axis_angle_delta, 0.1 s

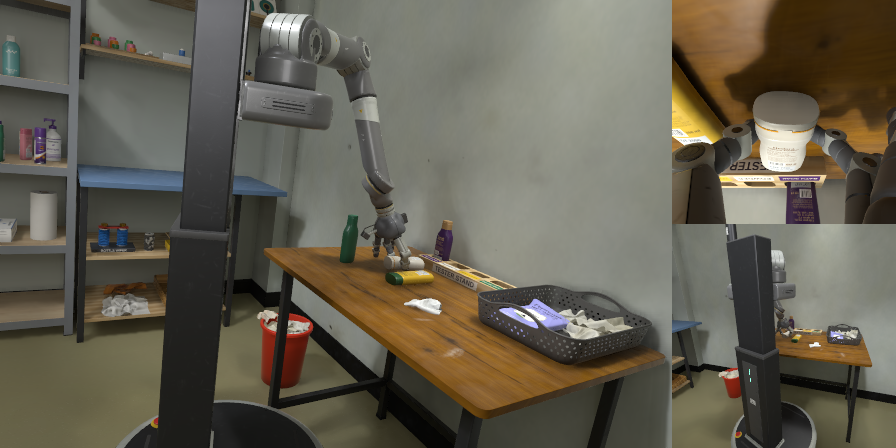R 519 265 783, 43 6 -90, -15 99 0, 48, tips 0 -37 175, 30 115 164, 0 35 177, -30 114 165. Base. Camera -46 -1096 1162, 23 95 -19, 97 -21 13

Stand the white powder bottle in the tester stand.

position: 0.7 -0.2 2.6; rotation: 0.48 -0.86 -0.20 2.5; gripper: 3.3; thumb: 0.0 2.0 -0.6; index: 0.0 -0.8 0.5; middle: 0.0 -2.9 -0.9; ring: 0.0 -0.8 0.5
base: 0.0 0.0 0.0
